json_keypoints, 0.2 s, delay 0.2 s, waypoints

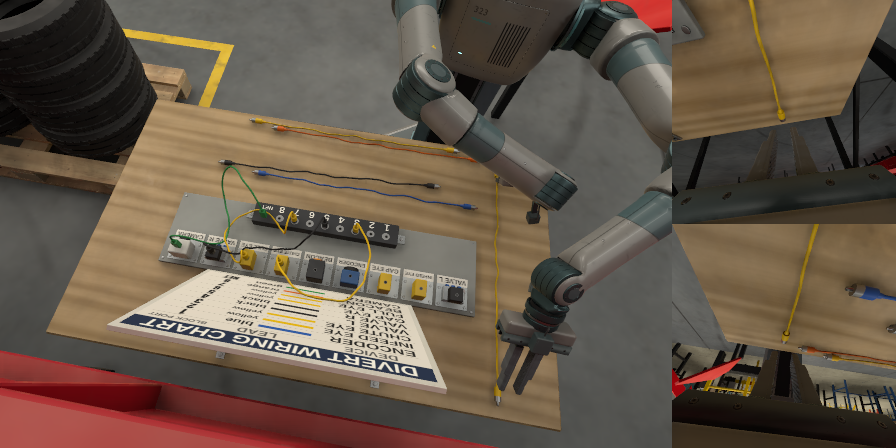R 376 157 926, -67 -19 -72, 26 -96 0, 24. L 920 273 927, 68 12 -72, -17 99 0, 24. Base. Camera 1068 -90 1773, -38 -13 -92, -37 93 2
{"right": {"points": [457.1, 179.3, 1012.0, 370.5, 178.3, 926.1, 382.0, 135.8, 926.2]}, "left": {"points": [838.8, 258.5, 1013.5, 916.6, 294.1, 926.6, 924.0, 251.1, 926.5]}, "base": [0.0, 0.0, 0.000]}

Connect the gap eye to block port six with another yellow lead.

{"right": {"points": [454.4, 182.1, 989.0, 367.5, 181.5, 903.4, 378.9, 139.0, 903.4]}, "left": {"points": [848.6, 258.3, 990.3, 928.2, 293.2, 904.7, 935.0, 250.1, 904.6]}, "base": [0.0, -0.2, 0.000]}
